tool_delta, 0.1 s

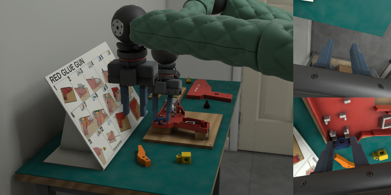R 32 522 1188, -8 96 -26, 96 0 -29, 31. L -40 382 914, 0 100 0, 96 0 -28, 32. Base. Camera 594, -1 36 93, 100 3 0

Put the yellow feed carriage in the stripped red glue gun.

R498500495500500500509 L500500500 B500500500
